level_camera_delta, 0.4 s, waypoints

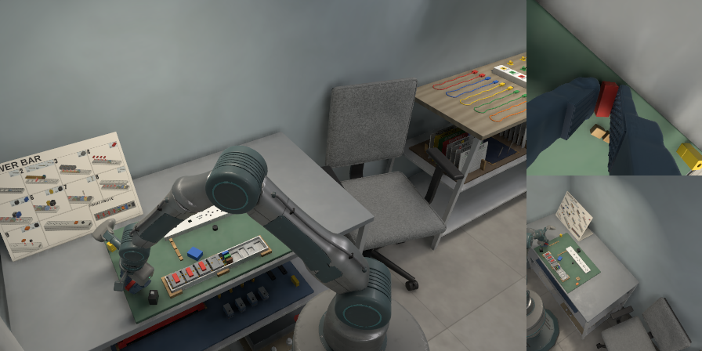R -382 1037 744, -30 93 19, -80 -35 48, 16. Base. Camera 1862, 1 64 77, 100 -1 0

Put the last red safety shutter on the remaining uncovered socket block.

R501478500499460499500 B500500500
